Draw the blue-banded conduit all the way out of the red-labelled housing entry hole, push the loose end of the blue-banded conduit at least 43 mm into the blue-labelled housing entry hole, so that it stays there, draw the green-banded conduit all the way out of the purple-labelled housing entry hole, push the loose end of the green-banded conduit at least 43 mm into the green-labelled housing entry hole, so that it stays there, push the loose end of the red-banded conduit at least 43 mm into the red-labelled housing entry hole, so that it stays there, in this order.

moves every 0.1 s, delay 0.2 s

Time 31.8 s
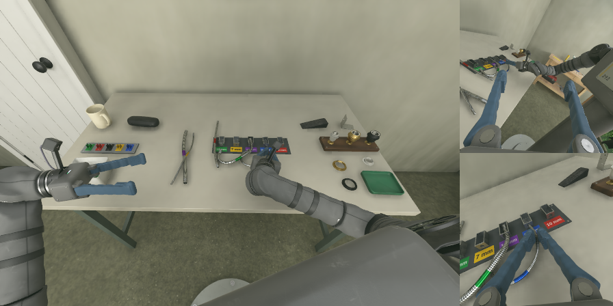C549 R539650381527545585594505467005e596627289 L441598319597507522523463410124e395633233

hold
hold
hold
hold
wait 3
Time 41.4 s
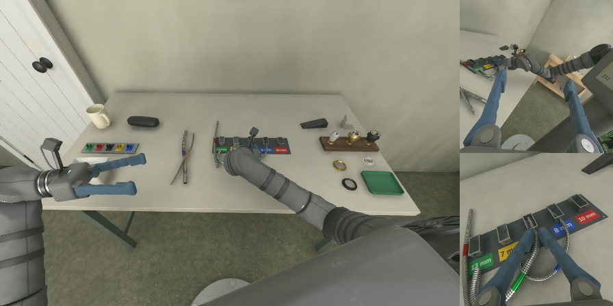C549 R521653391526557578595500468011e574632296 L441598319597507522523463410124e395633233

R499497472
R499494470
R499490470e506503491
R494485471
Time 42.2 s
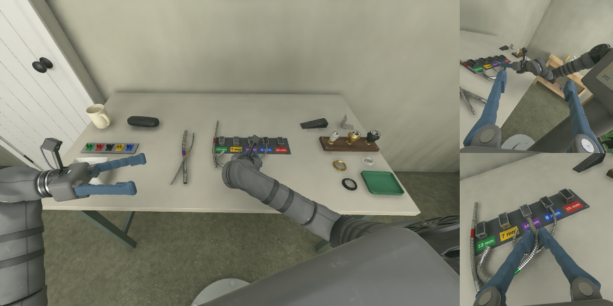C549 R520649376526557578595500469011e576635291 L441598319597507522523463410124e395633233

R440499500499499500500e444502511
R440500500499498500500e446499510
R445500501e451497508
R456503502499498501500e464497506
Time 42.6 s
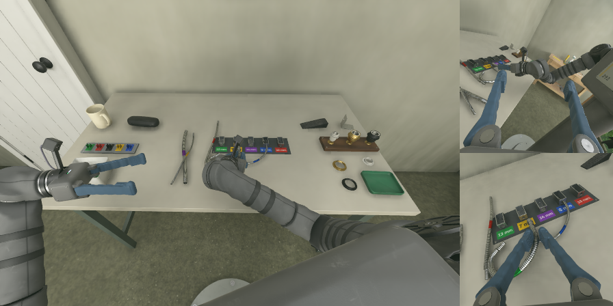C549 R504647373525558578595499469011e561637293 L441598319597507522523463410124e395633233

R470507505
R484512507
R493513508
R497510505
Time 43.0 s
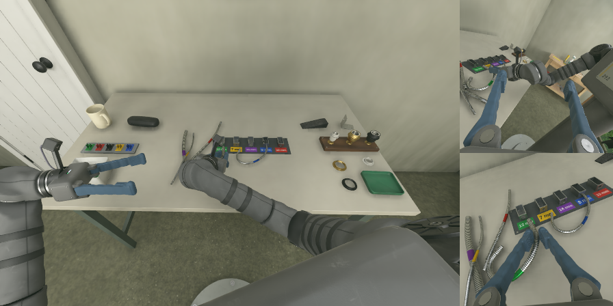C549 R489647374524559577596499471011e548636295 L441598319597507522523463410124e395633233

R499506503
hold
hold
hold
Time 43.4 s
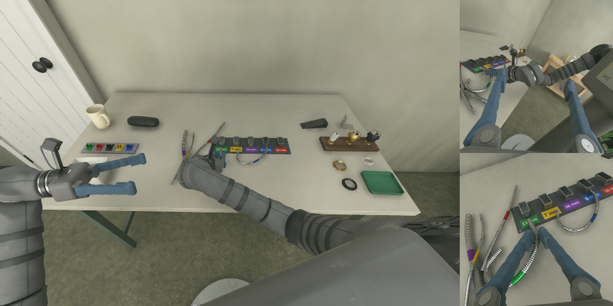C549 R487651376524559577596500471011e547635296 L441598319597507522523463410124e395633233

hold
hold
hold
hold
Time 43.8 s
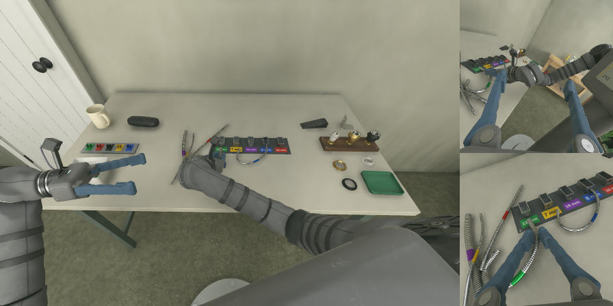C549 R487651376523559577596500471011e547635296 L441598319597507522523463410124e395633233

hold
hold
hold
hold
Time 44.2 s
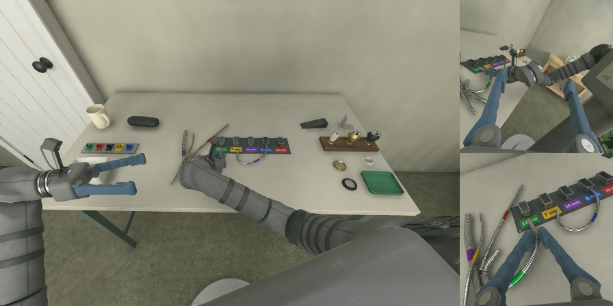C549 R487651376523559577596500471011e547635296 L441598319597507522523463410124e395633233

hold
hold
R500500501
R500500504
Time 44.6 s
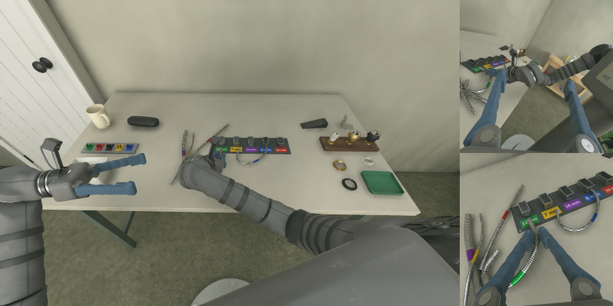C549 R487651376523559577596500471011e547635296 L441598319597507522523463410124e395633233

R501500506
R501500507
R501500507
R501500507
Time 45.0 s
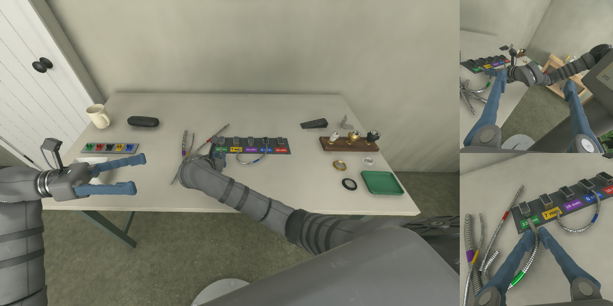C549 R488651377524559577596500471011e547635296 L441598319597507522523463410124e395633233

R500500507
R500500507
R500501507
R500501506
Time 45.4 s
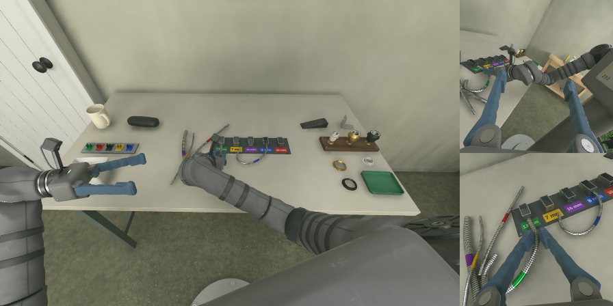C549 R488651379524559577596500471011e547635297 L441598319597507522523463410124e395633233

R500502506
R500501505
R500501506
R500501506
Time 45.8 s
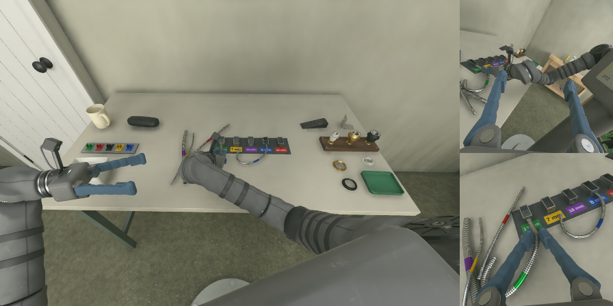C549 R488652381524559577596500471011e546634298 L441598319597507522523463410124e395633233

hold
R500501503
hold
hold
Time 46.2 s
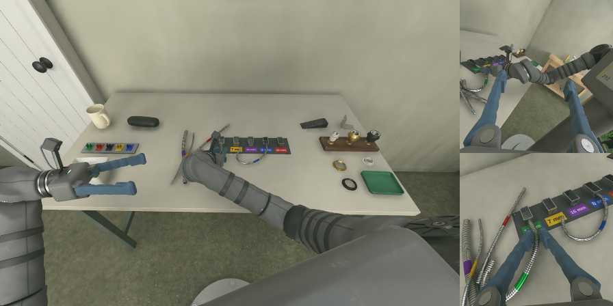C549 R488652383524559577596500471011e546634299 L441598319597507522523463410124e395633233

hold
hold
hold
hold
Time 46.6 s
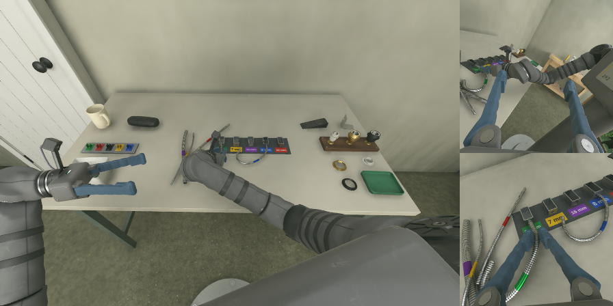C549 R488652383523559577596500471011e546634299 L441598319597507522523463410124e395633233

hold
hold
hold
hold
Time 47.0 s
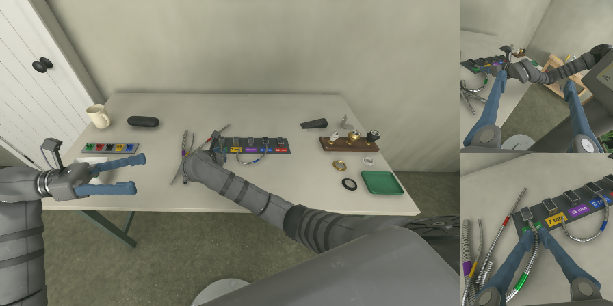C549 R488652383523559577596500471011e546634299 L441598319597507522523463410124e395633233

hold
R500501506
R500502511e499496508
R500503517
R499504519
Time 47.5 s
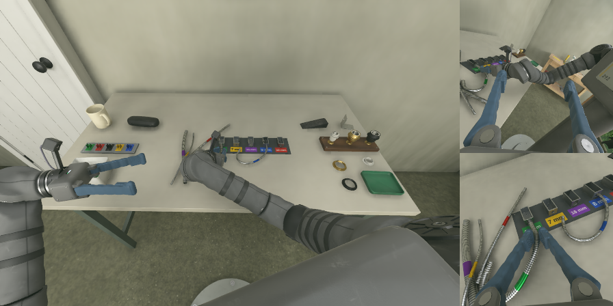C549 R488652383523559577596500471011e546634299 L441598319597507522523463410124e395633233

R499503519
R499503516
R500502513
R500501509
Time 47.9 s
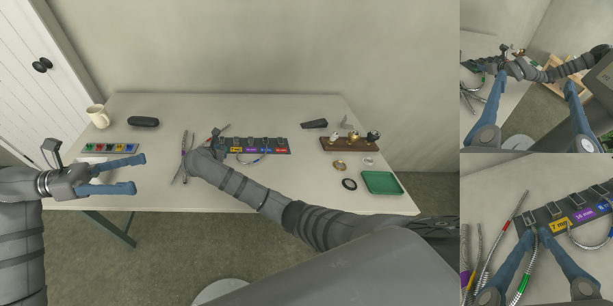C549 R488653389524559577596499471011e545632302 L441598319597507522523463410124e395633233

R500500506
hold
hold
hold
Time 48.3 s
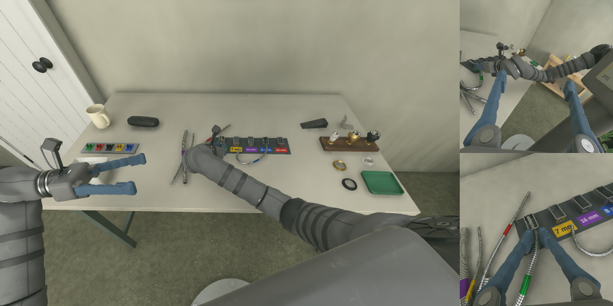C549 R488653392523559577596500471011e544631303 L441598319597507522523463410124e395633233

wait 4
R501500501
R501500500500500499515
hold
hold
hold
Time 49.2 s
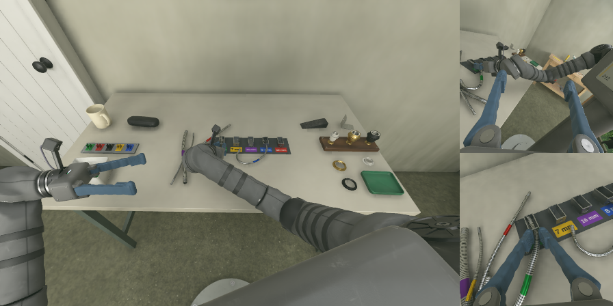C549 R488653392523559577596500471011e544631303 L441598319597507522523463410124e395633233

R500501500
hold
R500499499
R500492497
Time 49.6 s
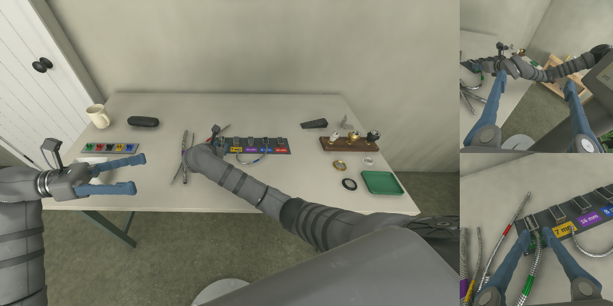C549 R488653392524559577596499471026e544631303 L441598319597507522523463410124e395633233

R500484496
R499476499500502501500e497494509
R499472505500505500500
R498478520501511500500
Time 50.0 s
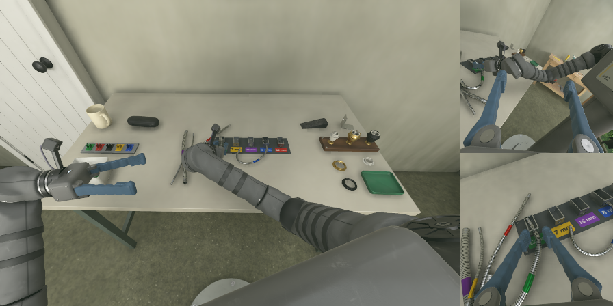C549 R488651391524559577596499471026e544631303 L441598319597507522523463410124e395633233

R498487535501516500500
R497496547501521500500
R497500552501522500500
R497502550501522499500
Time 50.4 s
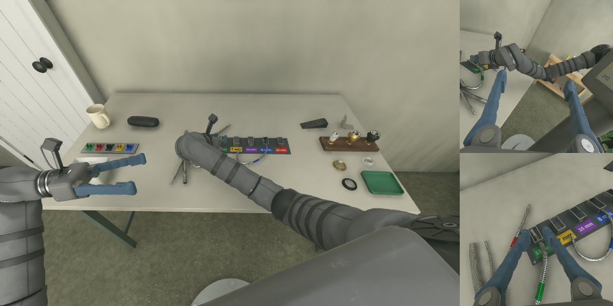C549 R487645398533559574592500460026e538627308 L441598319597507522523463410124e395633233

R497502547501520499500
R497502538501516500500
R497501528501512500500
R498501516501507501500
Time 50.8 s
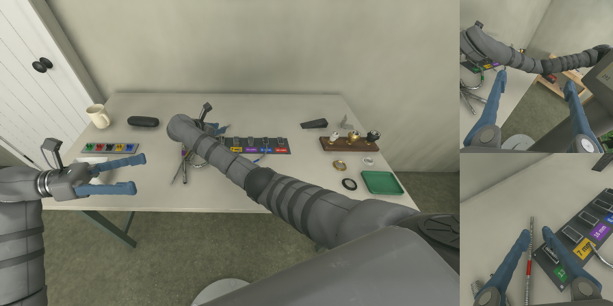C549 R487645414551557565579499439026e520612317 L441598319597507522523463410124e395633233

hold
hold
hold
hold
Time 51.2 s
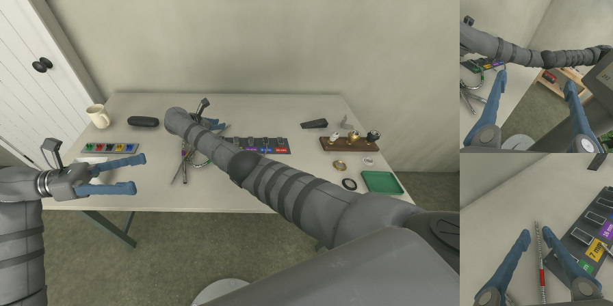C549 R486645419556557560574500432026e508599321 L441598319597507522523463410124e395633233

hold
R503507503
R505513505
R506519506
R506521506
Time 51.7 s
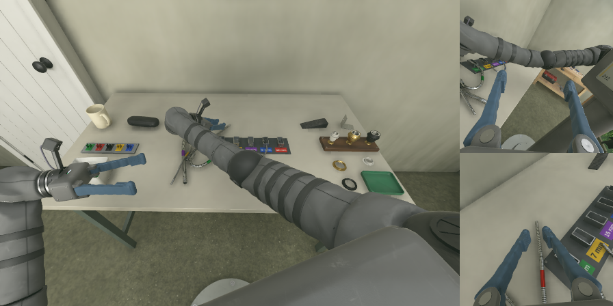C549 R486646420555557561574500433026e508599321 L441598319597507522523463410124e395633233

R504520504
R502517503
hold
R500506500
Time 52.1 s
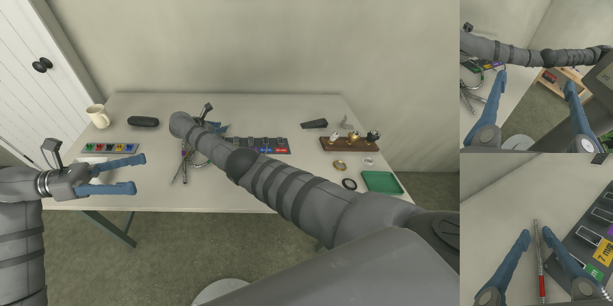C549 R488652422556557561574500433026e506597321 L441598319597507522523463410124e395633233

hold
R500501500499500500474
hold
hold
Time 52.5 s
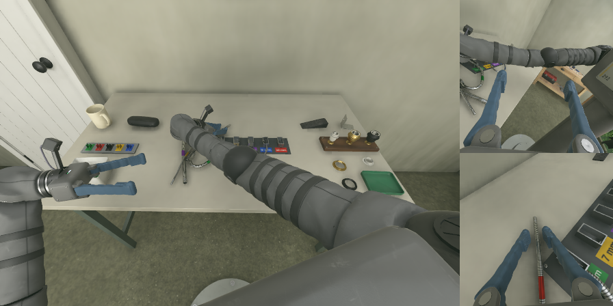C549 R488654422555557561574500433026e505595321 L441598319597507522523463410124e395633233

hold
hold
hold
hold
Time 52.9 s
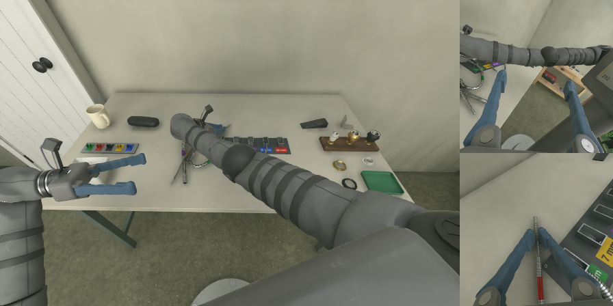C549 R488655422556557560574499433007e504594321 L441598319597507522523463410124e395633233

hold
R498491498
R497480497
R495464494e521519502
R493451491e520514505
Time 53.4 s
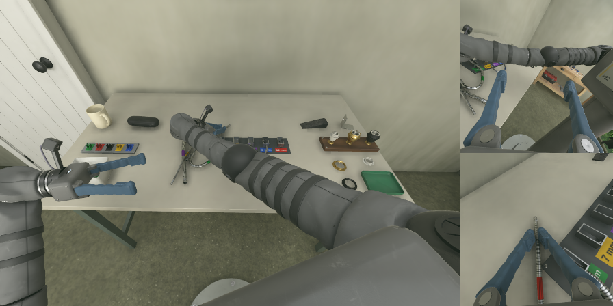C549 R488654422556557560574499433007e504594321 L441598319597507522523463410124e395633233

R491440489500500500500e517506507
R490434487e510496509
R489430487e505488510
R490428487e501482512
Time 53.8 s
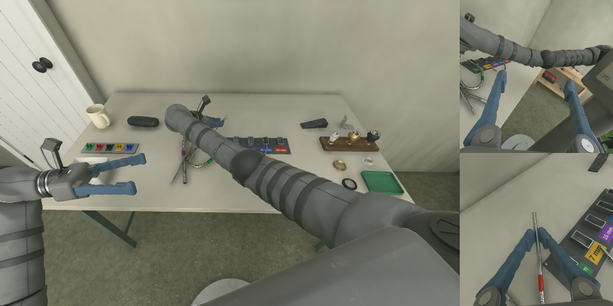C549 R486641420555558561574500433007e511599322 L441598319597507522523463410124e395633233

R489428487e498476513
R490428487
R496434485
R503442482e499491504
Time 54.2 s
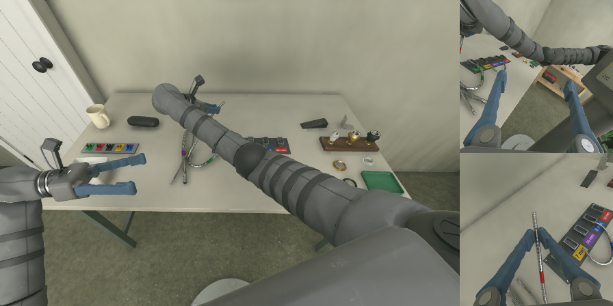C549 R483619416554558561575500433007e512596325 L441598319597507522523463410124e395633233

R517456477499500501500e500514493
R529471472e496535477
R544486466498501501500e491551461
R556496463498502501500e489556452
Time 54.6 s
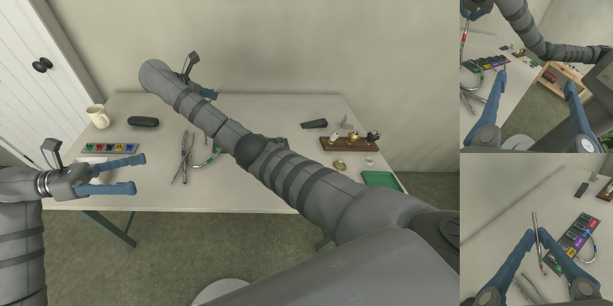C549 R483600410554558561575500434007e512592327 L441598319597507522523463410124e395633233

R564503460
R567505459497503500500
R567506459497502500500
R566506459497502500500
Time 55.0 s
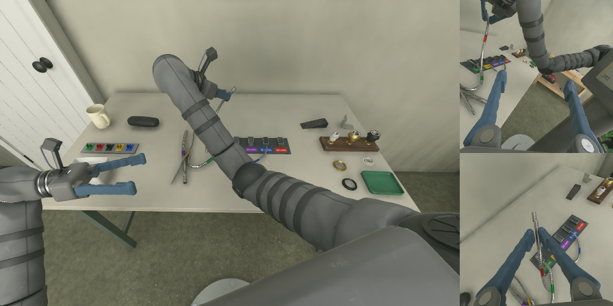C549 R497596399551561561576502435007e511609315 L441598319597507522523463410124e396633233

R565506459497501500500e508530467
R565506459497502501500e513527472
R564506459497501501500e516524477
R564506459497501501500e516521479
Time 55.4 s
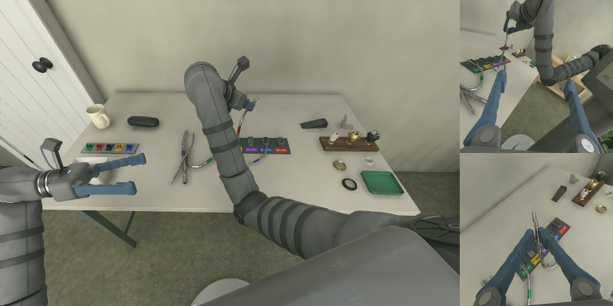C549 R517598387550563559576501435007e512621302 L441598319597507522523463410124e395633233

R563506459497501501500e516519480
R562506460497501501500e515517482
R557511464497500501500
R549519470496498502500
